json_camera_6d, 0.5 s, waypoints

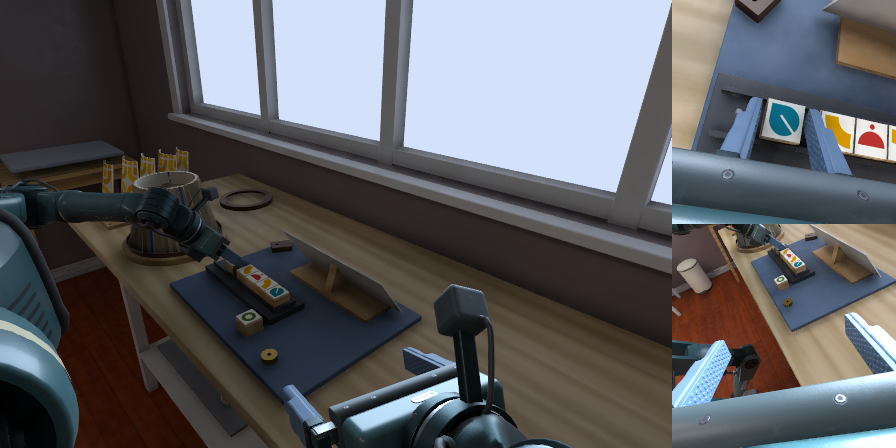R 19 139 370, -39 2 92, 91 -15 39, 110. L -219 77 908, 52 51 68, 66 27 -70, 42. Base. Camera 502, 0 -91 -41
{"right": {"position": [0.019, 0.139, 0.370], "rotation": [-0.149, -0.988, -0.040, 0.908, -0.152, 0.391], "gripper": 0.110}, "left": {"position": [-0.219, 0.077, 0.908], "rotation": [0.543, -0.816, 0.200, 0.661, 0.268, -0.701], "gripper": 0.042}, "base": [0.000, 0.000, 0.000]}

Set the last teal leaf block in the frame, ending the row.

{"right": {"position": [0.019, 0.139, 0.370], "rotation": [-0.149, -0.988, -0.040, 0.908, -0.152, 0.390], "gripper": 0.110}, "left": {"position": [-0.222, 0.071, 0.906], "rotation": [0.430, -0.840, 0.330, 0.630, 0.018, -0.776], "gripper": 0.042}, "base": [0.000, 0.000, 0.000]}
